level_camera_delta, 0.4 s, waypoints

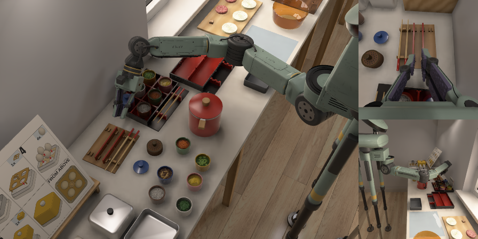R -205 1148 917, -29 73 -62, -90 1 43, 13. Base. Camera 1247, 0 79 61, 100 -1 0

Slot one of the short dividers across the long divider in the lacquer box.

R465527462499500501500 B500500500
